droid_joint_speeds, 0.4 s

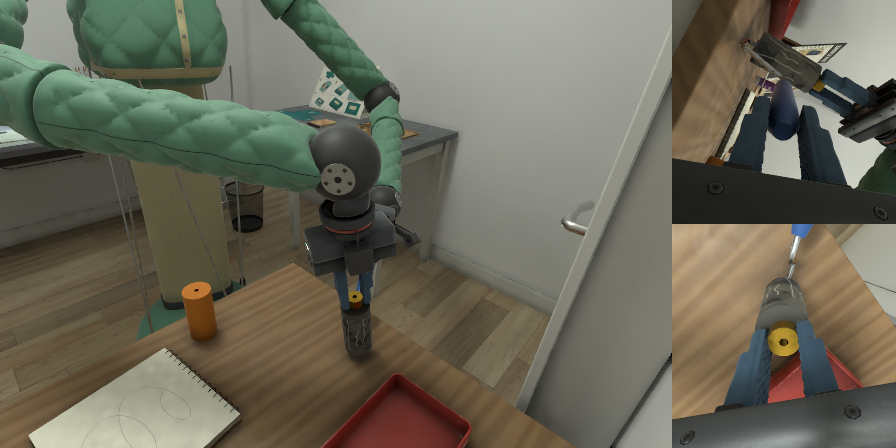R joints 66 7 -82 63 -108 76 -115, 888 146 123, -1 15 -99, 19 97 14, 22. L joints 15 48 -45 96 16 9 -50, 768 252 76, 77 -63 -12, 21 7 97, 23. Torso joints 872. Base. Camera 1247 -83 472, -77 42 -48, 46 89 3

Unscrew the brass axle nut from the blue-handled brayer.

[0.05, 0.00, -0.09, -0.01, 0.09, -0.05, -1.26, 0.69, 0.00, 0.00, 0.00, 0.00, 0.00, 0.00, 0.00, 0.87, 0.000, 0.000, 0.000, 0.000]
